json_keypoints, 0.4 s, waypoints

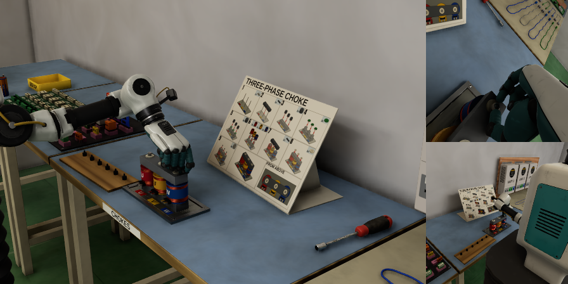R 469 -472 100, -1 0 -100, 25 -97 -1, 4, tips 17 33 106, 18 61 107, 7 44 66, -10 41 58, -22 40 53. Base. Camera -215 -1544 663, 56 75 -35, 80 -60 -1
{"arm": {"points": [470.5, -472.3, 220.3, 466.4, -460.2, 100.4, 472.4, -483.5, 100.3], "thumb": [17.4, 33.2, 106.2], "index": [18.1, 60.8, 107.3], "middle": [6.6, 43.8, 65.5], "ring": [-9.7, 41.1, 58.1], "little": [-22.4, 40.4, 52.6]}, "base": [0.0, 0.0, 0.000]}

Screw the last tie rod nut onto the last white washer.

{"arm": {"points": [473.6, -474.6, 220.2, 462.6, -468.7, 100.3, 483.9, -479.2, 100.2], "thumb": [17.1, 33.1, 106.3], "index": [17.7, 61.1, 107.6], "middle": [6.6, 43.8, 65.4], "ring": [-9.8, 41.1, 58.2], "little": [-22.2, 40.4, 52.6]}, "base": [0.0, -0.1, 0.000]}
